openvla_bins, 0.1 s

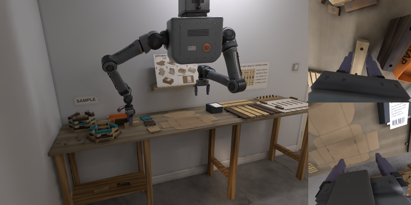R 412 -76 1603, 5 96 28, 99 -9 14, 94. L -199 171 1556, 5 96 27, -38 -24 90, 42. Base. Camera 620, -5 -96 -28

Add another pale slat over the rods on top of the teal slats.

128 128 128 128 128 128 255 128 128 128 128 128 128 54 128 128 128
